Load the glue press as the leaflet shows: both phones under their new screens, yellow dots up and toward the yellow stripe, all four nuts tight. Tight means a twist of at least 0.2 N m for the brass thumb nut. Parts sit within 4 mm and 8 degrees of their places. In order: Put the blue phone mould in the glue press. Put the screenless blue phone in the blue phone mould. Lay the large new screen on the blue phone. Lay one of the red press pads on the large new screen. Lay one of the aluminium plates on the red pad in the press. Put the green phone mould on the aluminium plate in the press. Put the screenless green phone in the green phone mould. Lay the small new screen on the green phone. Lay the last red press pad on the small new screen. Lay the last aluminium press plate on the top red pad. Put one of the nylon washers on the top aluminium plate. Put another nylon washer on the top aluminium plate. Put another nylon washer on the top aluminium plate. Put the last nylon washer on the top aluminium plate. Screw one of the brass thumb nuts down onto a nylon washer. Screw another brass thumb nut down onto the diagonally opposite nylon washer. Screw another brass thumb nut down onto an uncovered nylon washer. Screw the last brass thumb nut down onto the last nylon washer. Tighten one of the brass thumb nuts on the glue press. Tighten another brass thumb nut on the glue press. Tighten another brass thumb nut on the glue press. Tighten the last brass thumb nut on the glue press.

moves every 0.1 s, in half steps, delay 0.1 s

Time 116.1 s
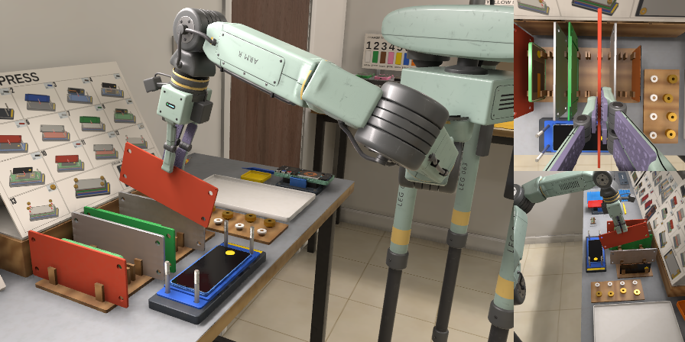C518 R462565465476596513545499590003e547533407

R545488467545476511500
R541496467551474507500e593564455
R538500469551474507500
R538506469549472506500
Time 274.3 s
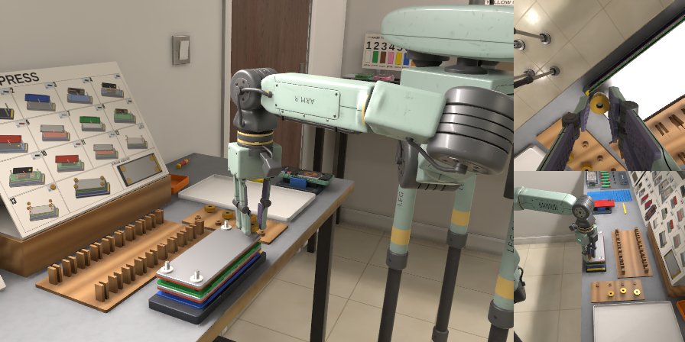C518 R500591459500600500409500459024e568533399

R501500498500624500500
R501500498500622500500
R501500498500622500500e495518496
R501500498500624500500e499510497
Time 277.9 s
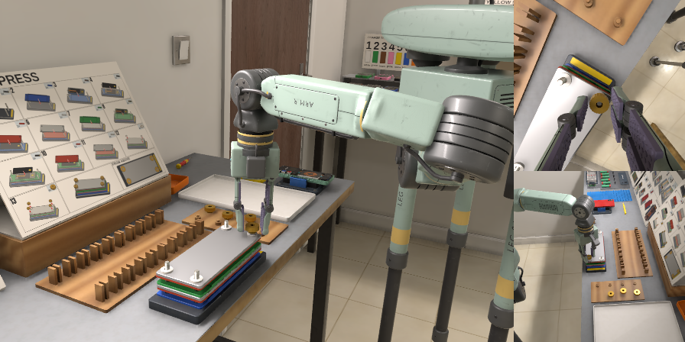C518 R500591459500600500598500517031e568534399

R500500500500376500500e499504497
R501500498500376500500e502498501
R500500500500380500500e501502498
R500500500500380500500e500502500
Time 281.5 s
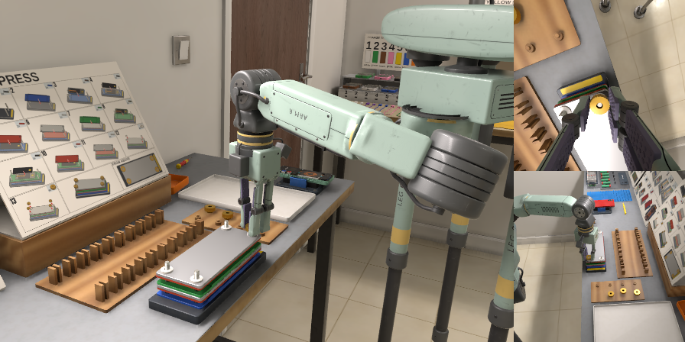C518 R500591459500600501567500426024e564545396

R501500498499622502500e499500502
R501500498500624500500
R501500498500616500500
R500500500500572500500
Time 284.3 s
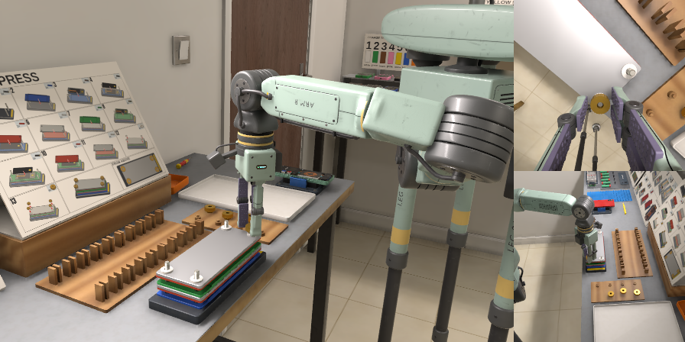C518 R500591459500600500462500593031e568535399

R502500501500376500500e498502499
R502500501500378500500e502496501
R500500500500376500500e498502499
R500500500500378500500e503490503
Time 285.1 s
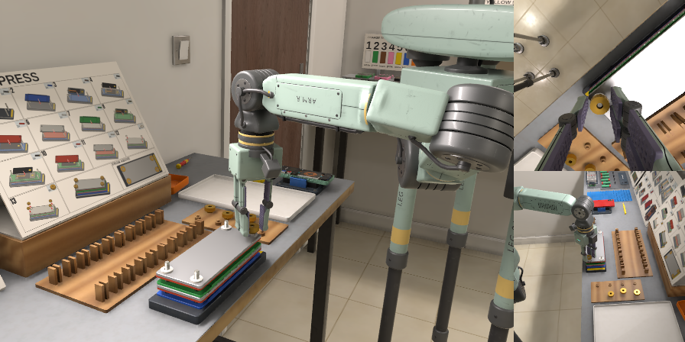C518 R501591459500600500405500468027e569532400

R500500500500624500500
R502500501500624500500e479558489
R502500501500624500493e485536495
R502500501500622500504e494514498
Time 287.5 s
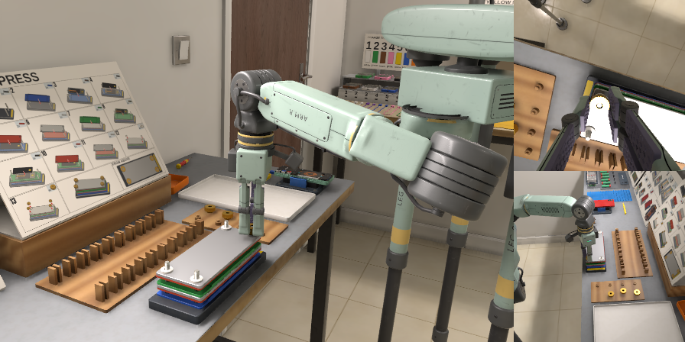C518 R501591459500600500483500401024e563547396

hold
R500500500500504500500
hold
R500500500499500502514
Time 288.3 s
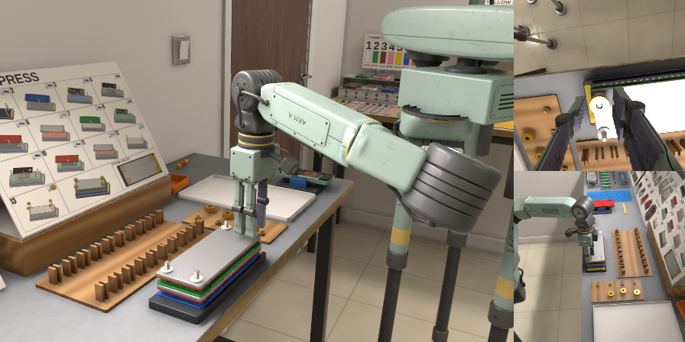C518 R501591459500600500443500418035e562549396

R500486500501450498500
R499472502500410500500
R499474508500414500500
R501484517500432500500
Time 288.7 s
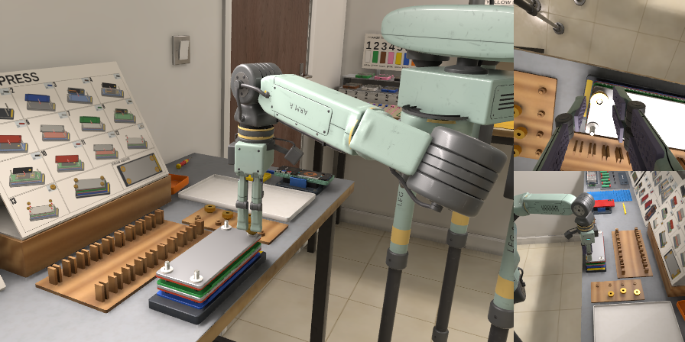C518 R500588459500600500482499402035e563544397

R499492534502426501500
R500494551502408501500
R501496559500398500500e468462525
R500500561500396500500e453492520
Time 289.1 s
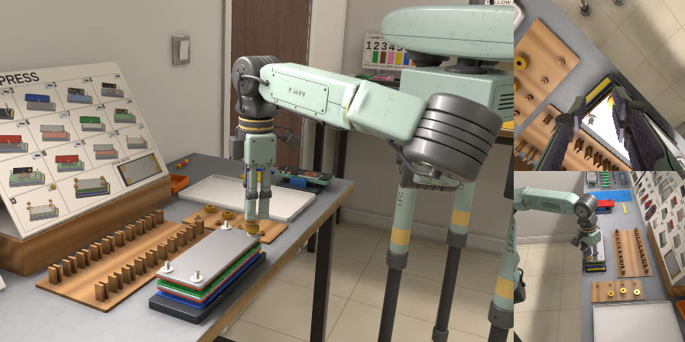C518 R501586468500600500540500408035e562534400

R498506561502396501500e448510516
R498512561502394501500e449506519
R499514559500396500500e448504523
R499514559500394500500e446510524
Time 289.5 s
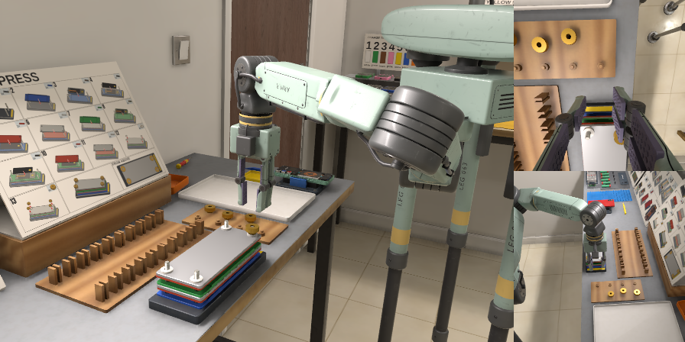C518 R500587480500600500592500461035e552533405

R499514559502394501500e451504528
R499514559502394501500e452500530
R501514559502394501500e447512531
R499516559502396501500e451506534
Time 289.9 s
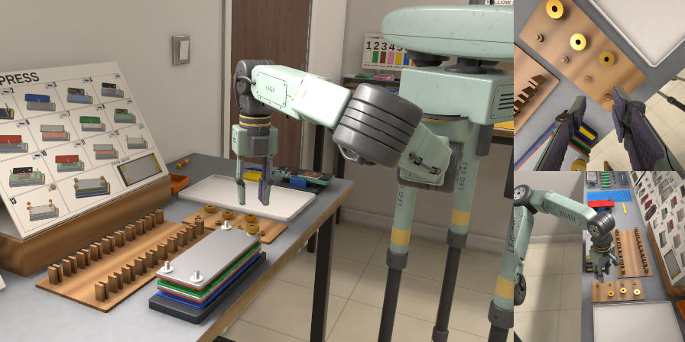C518 R500590493500600500593500537035e541534411

R499520554500404500500e453508533
R499522548500416500500e462500531
R500526532502446501500
R499526515502472501500
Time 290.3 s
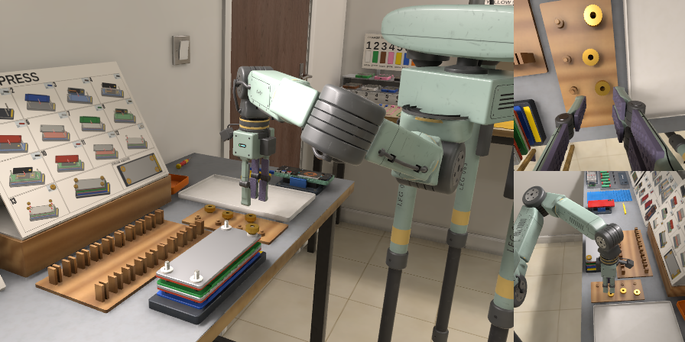C518 R500595504500600500552500585035e531535418

R501518504
R500506500500498500500
R500500500
hold
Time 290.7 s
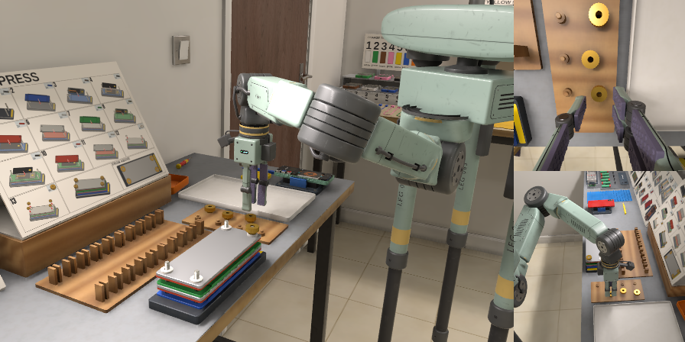C518 R500598505500600500546500589035e529535419

R500502500
R500510500
R498520499
R497530501
R497534501
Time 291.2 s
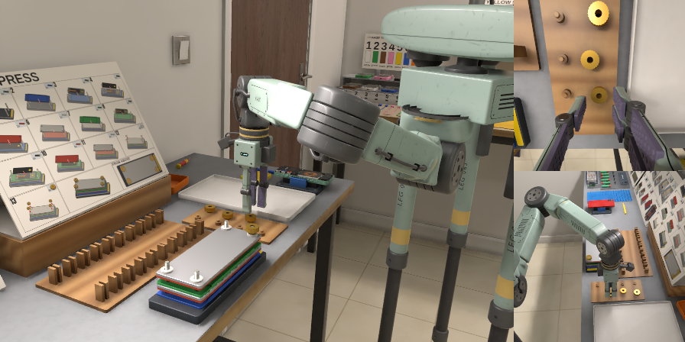C518 R500599505500600500546500589035e529536419

R499526502
R500516500
R501508498
hold
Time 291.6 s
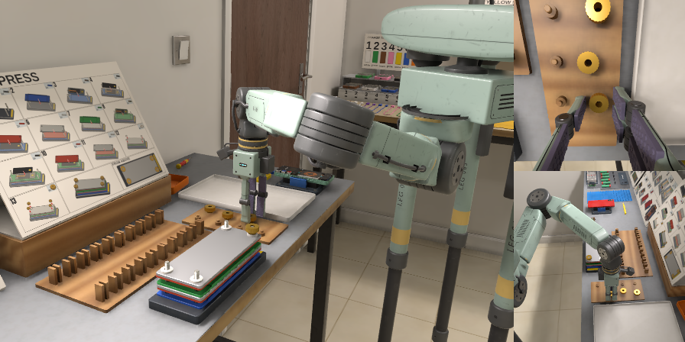C518 R500605505500600500546500589035e528538419

hold
R500500500500500500477
hold
hold
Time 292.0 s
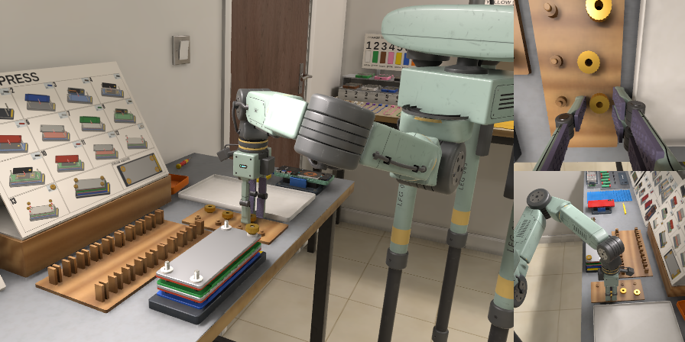C518 R500606505500600500546500589033e528538419

hold
hold
hold
hold
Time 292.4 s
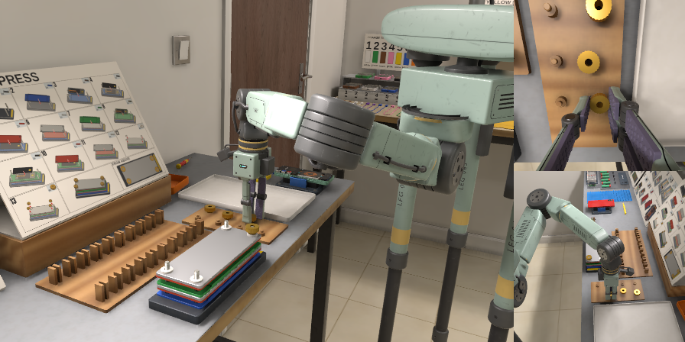C518 R500606505500600500546500589024e528538419

hold
R499484497500494500500
R496466492500484500500
R492442474500458500500e520496484
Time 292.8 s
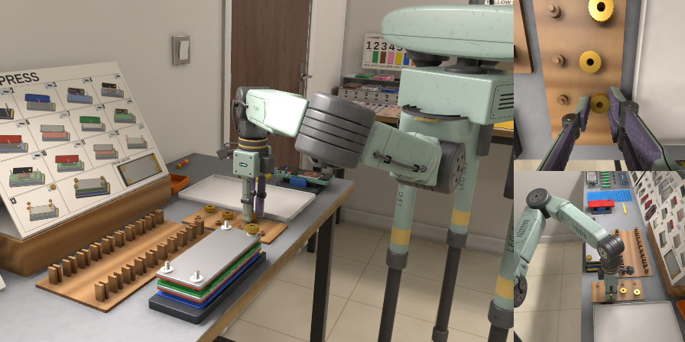C518 R499604504500600500543500590024e528538419

R488430454500432500500e535494472
R479438432501412498500e554478465
R467450415500400500500e555492462
R462464405498398499500e555498464
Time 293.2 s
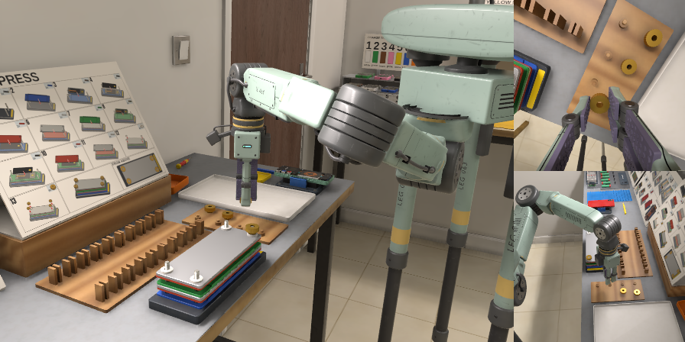C518 R496591493500600501493499600024e536534414

R461474398498396499500e559488469
R459484397498394499500e555484474
R457492397500394500500e541508474
R454498394500394500500e535508478
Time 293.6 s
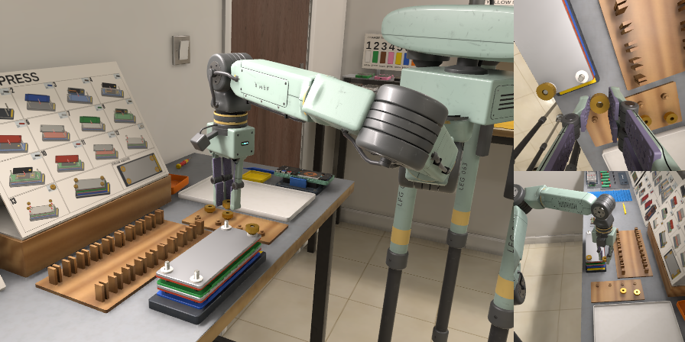C518 R489586475500600500433500574024e548533407

R455500396500396500500e534494488
R455500396497394501500e528480497
R456500399497396501500e516496495
R454500398498398499500e504512493
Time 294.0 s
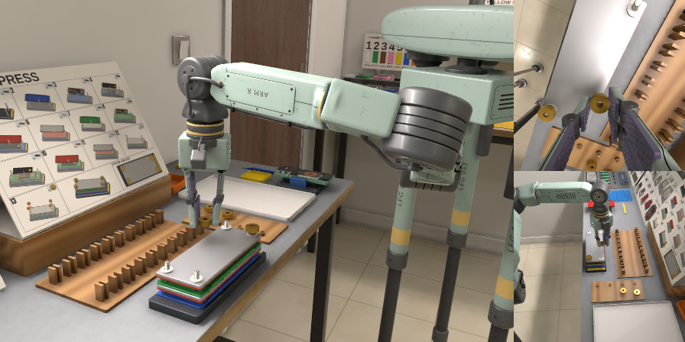C518 R478586450500600501400500496024e555533404

R454502398500398500500e499510496
R458502406497404501500e497498501
R464504418497416501500e496492505
R476508446497444501500
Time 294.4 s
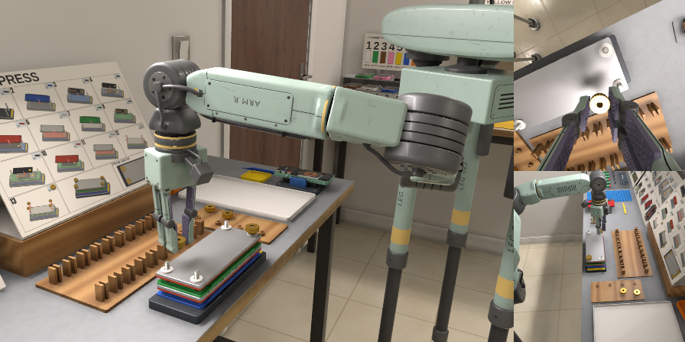C518 R470586432500600501423501437024e555534403

R486510474499472502500
R494506492
R498502499500498500500
hold
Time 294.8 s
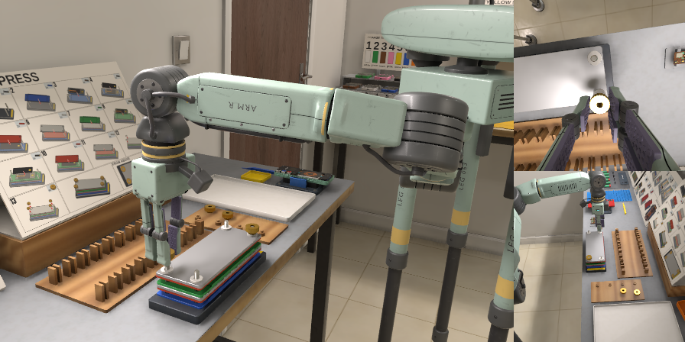C518 R466587424500600500443500418024e554534403

hold
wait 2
R502504501
R502506501
R500510500
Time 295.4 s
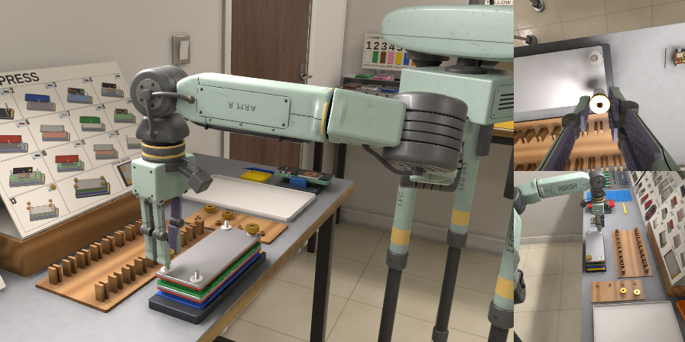C518 R466587424500600500443500418024e554534403

R500512500
R500512500
R500508500
R500506500
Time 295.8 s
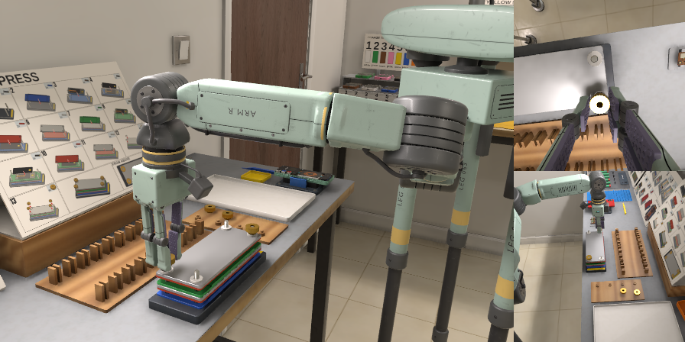C518 R466590424500600500443500418024e554535403

hold
hold
R500500500500550500504
R500500500500600500500
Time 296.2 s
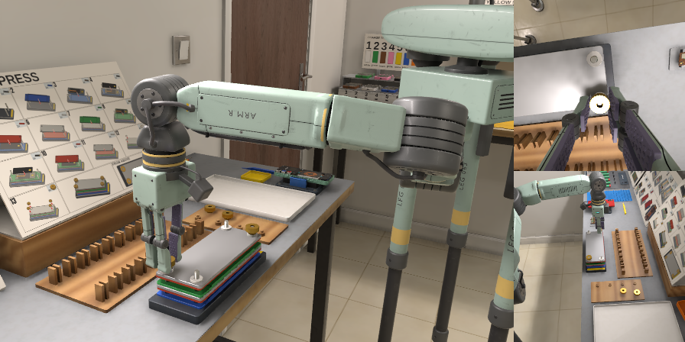C518 R467591424500600500443500418024e554535403

R500500500500620500500
R500500500500622500500
R500500500500624500500
R500500500500622500500
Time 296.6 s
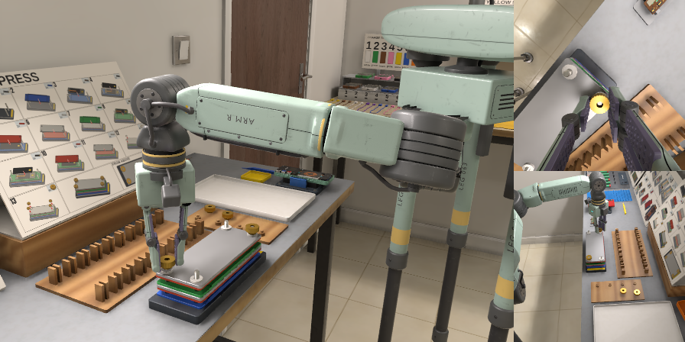C518 R467591424500600500401500483024e554540402

R500500500500622500500
R498500499500620500500e496528494
R498500499500624500500
R498500499502624501500
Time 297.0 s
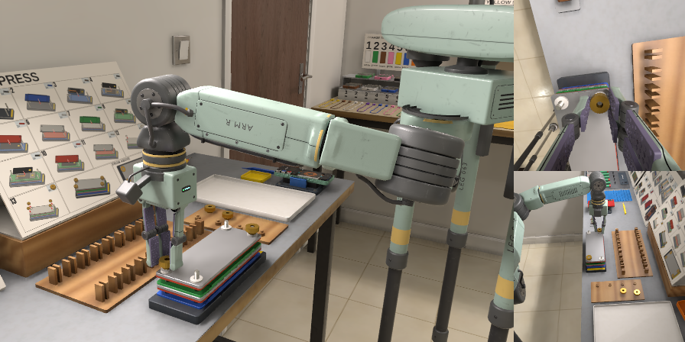C518 R467591424500600500424500566024e553545400

R497500501502624501500e502494501
R497500501500624500500
R497500501499624502500
R497500501502622501500
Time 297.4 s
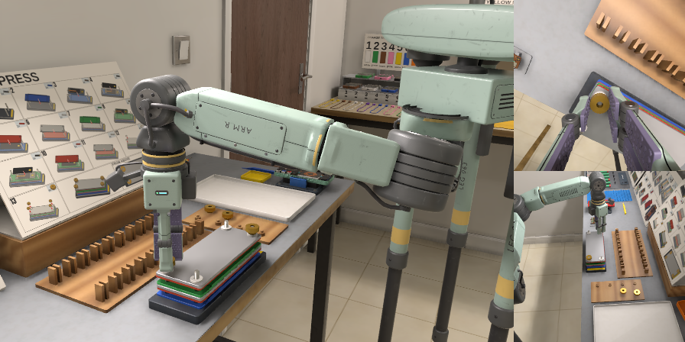C518 R467591424501600500493500600024e552546400

R497500501502624501500e504490501
R499500502500622500500
R499500502499622502500
R499500502500624500500
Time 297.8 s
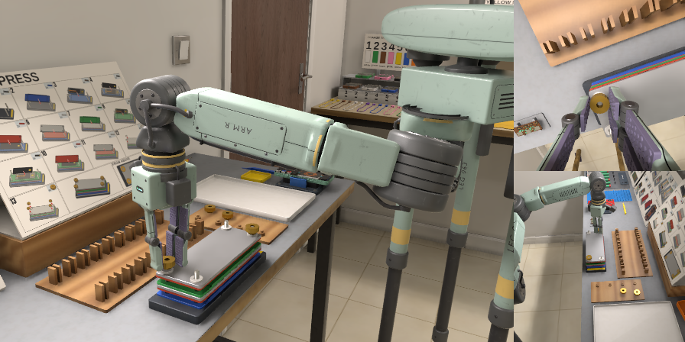C518 R467591423500600500580500560024e552546400

R499500502500624500500e501490503
R499500502500624500500
R499500502500622500500
R499500502500624500500
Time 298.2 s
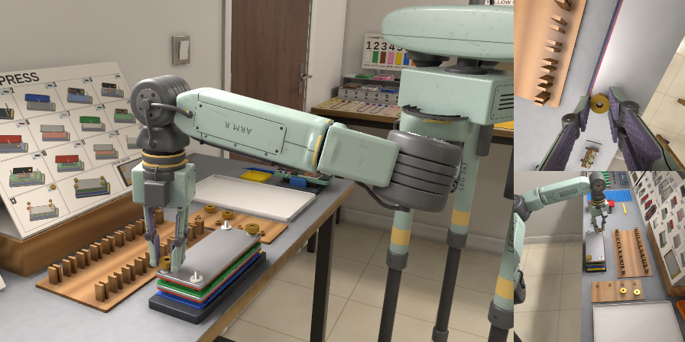C518 R466591424500600500599500486024e552546400

R499500502500624500500e504488501
R499500502500622500500
R499500502500624500500
R499500502500606500514
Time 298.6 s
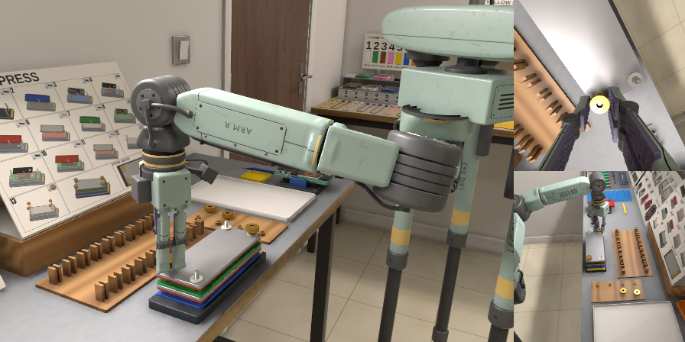C518 R466591424500600500541500409024e552546400

R499500502500526500507
R500500500500436500500
R501500498500388500500
R501500498500376500500e507472504
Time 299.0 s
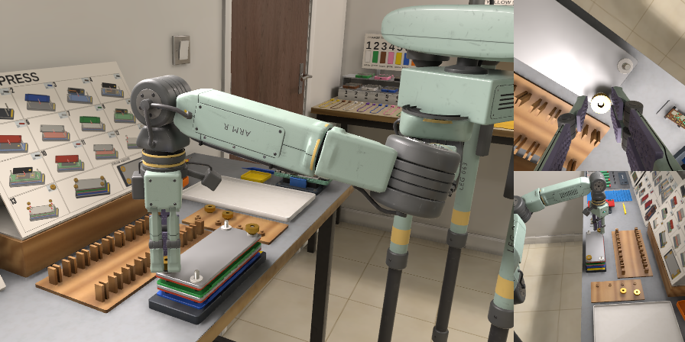C518 R466591424500600500521500402031e552547400

R500500500500374500500
R500498500502378501500
R500500500502376501500
R501500498500374500500
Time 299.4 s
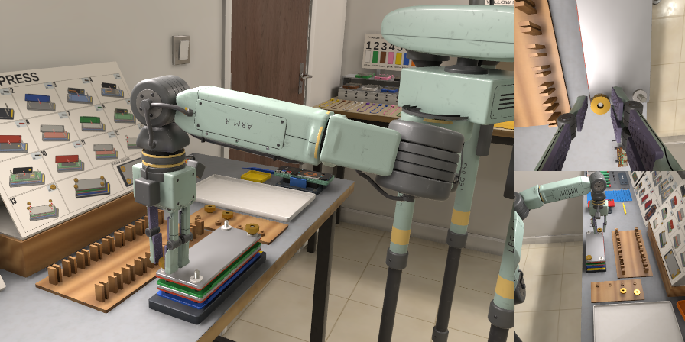C518 R466591424500600500589500455031e553542401

R501500498500376500500
R500498500500378500500
R500500500500376500500
R500500500500378500500e501492503
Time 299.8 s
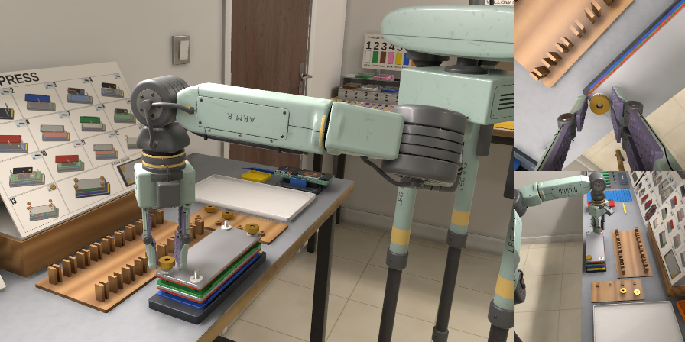C518 R466591424500600500591500542031e554537402

R500500500500378500500e503500499
R500500500500378500500
R500500500500378500500e503502499
R502500501500376500500
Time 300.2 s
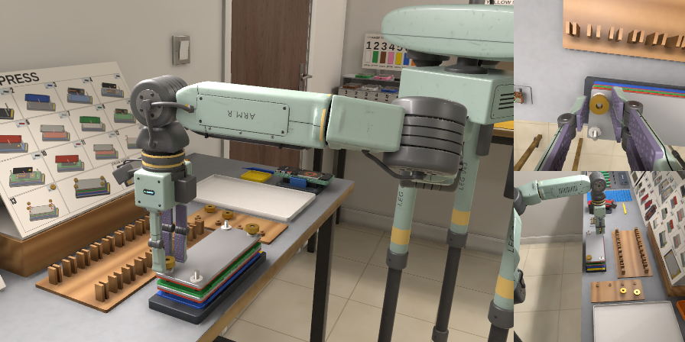C518 R466591424500600500536500593031e554534403

R501502498500378500500e503502499
R500498500500376500500e501504498
R500500500500376500500
R500500500500378500500e501504498
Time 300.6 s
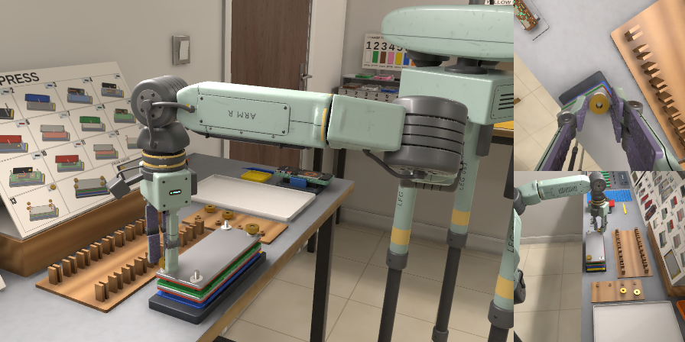C518 R466591424500600500440500580031e554535403

R502500501500376500500
R502500501500378500500e500498500
R500498500500378500500e496506499
R499500502500378500500
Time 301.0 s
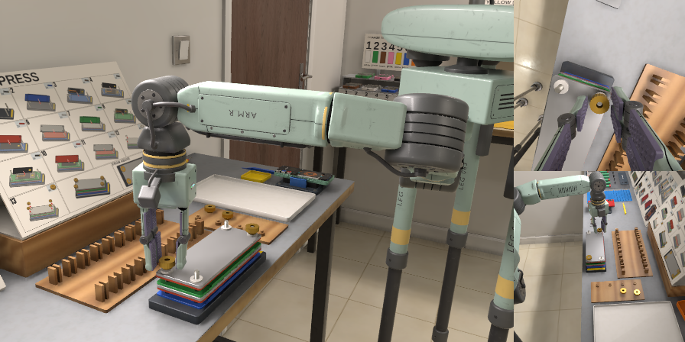C518 R467591424500600500400500503031e555534403

R500502500500376500500
R500500500500394500488
R500500500500476500500
R500500500500566500500
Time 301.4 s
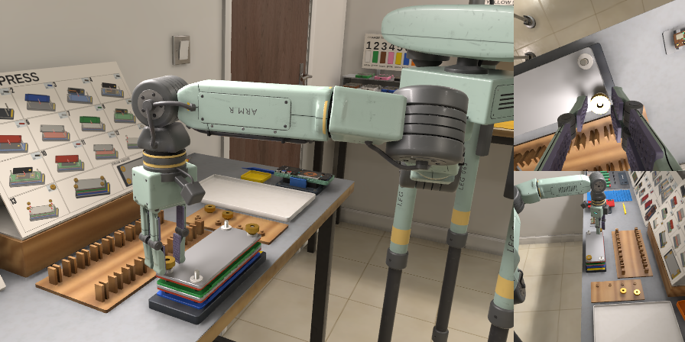C518 R467591424500600500432500427031e555531404

R500500500502614501500
R499500502500622500500e494538487
R499500502500626500493
R499500502500624500504
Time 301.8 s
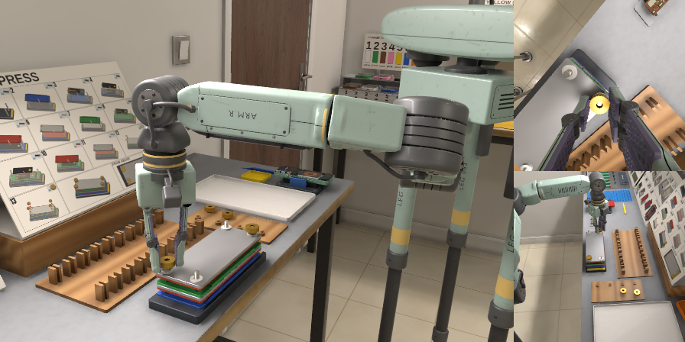C518 R467591424500600500402500482024e554536402

R500500500502626501500
R500500500500624500500
R499500502500622500500
R499500502500622500500
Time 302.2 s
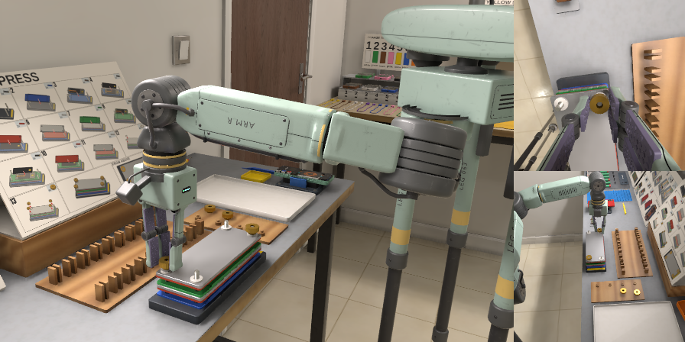C518 R467591424500600500418500557024e553542401

R499500502500622500500
R499500502500624500500
R499500502500624500500
R499500502500622500500e497500501
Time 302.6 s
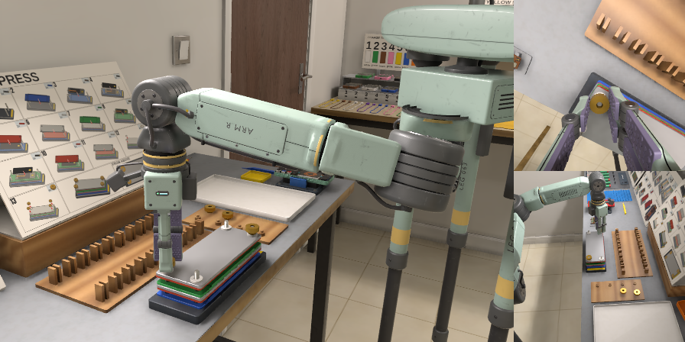C518 R467591424500600500504500600024e553546400

R499500502500624500500
R499500502500624500500
R499500502500622500500
R499500502500624500500e501486503
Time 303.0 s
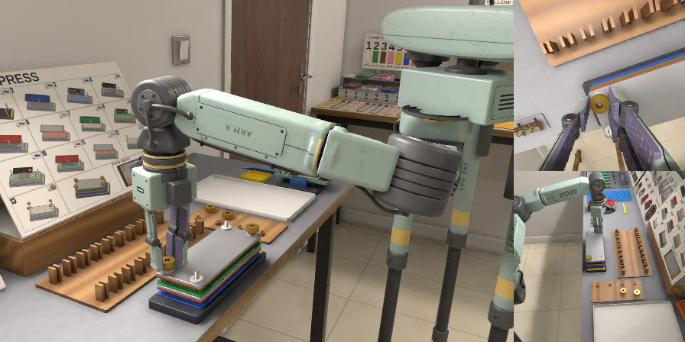C518 R467591424500600500580500560024e552547400

R499500502500624500500
R499500502500622500500
R499500502500624500500
R499500502500622500500e501488503
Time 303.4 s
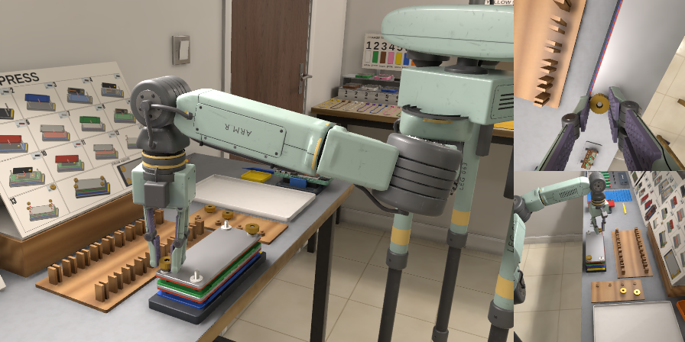C518 R466591424500600500597500475024e552547400

R499500502500624500500
R499500502500624500500e500500500
R499500502500624500500
R499500502500616500500
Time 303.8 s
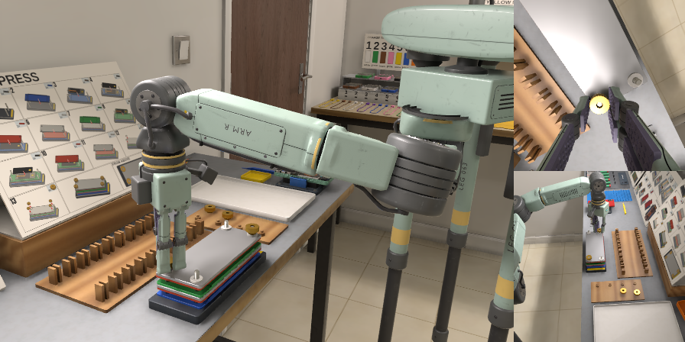C518 R467591424500600500542500409024e552547400

R499500502500572500500
R499500502500530500500
hold
hold
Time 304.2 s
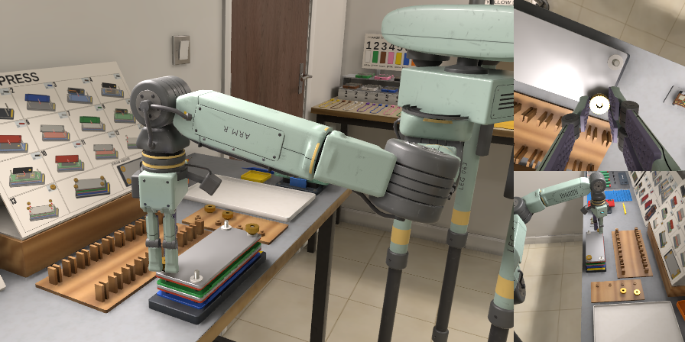C518 R467591424500600500488500401024e551549400

R499500502500450500514
R499500502500400500507
R499500502500378500500
R500500500500378500500
